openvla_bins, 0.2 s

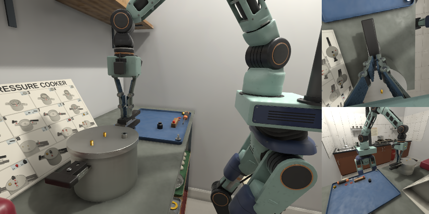R -120 14 584, -1 97 23, 99 5 -16, 8. Base. Camera 1124, 2 -97 -23

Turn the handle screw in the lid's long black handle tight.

128 128 128 126 217 151 0 128 128 128
